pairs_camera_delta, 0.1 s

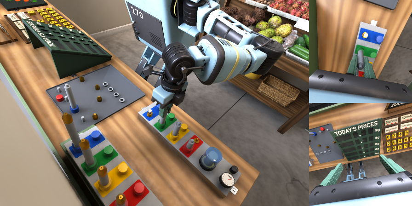R -402 -516 676, -12 67 73, -68 -59 43, 110. L 36 29 604, -12 67 73, 70 -47 54, 18. Base. Camera 575, 12 -67 -73

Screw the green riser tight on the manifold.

R: position x=+0 y=+0 z=+0 | L: rotation rx=-0.1 ry=+0.3 rz=+0.3 grip=+14 | base forward=+0 left=+0 turn_left=+0.0
